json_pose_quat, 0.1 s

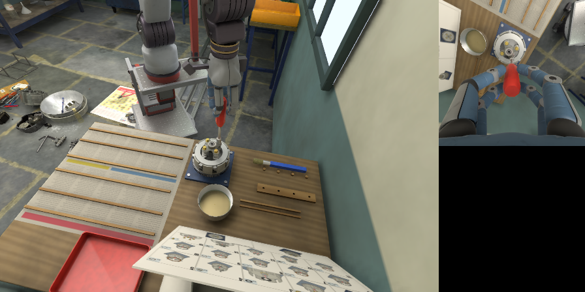R 837 33 260, 1 1 -100, -99 17 0, 18, tips 18 -17 146, 18 17 147, -18 16 147, -18 -17 146. Camera 1223 -175 626, -56 31 -77, 43 90 5
{"arm": {"position": [0.837, 0.033, 0.260], "rotation": [0.006, -0.644, 0.765, 0.002], "gripper": 0.018, "thumb": [0.018, -0.017, 0.146], "index": [0.018, 0.017, 0.147], "middle": [-0.018, 0.016, 0.147], "ring": [-0.018, -0.017, 0.146]}}

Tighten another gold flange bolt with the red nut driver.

{"arm": {"rotation": [0.006, -0.668, 0.744, -0.001], "thumb": [0.018, -0.018, 0.146], "index": [0.018, 0.016, 0.147]}}
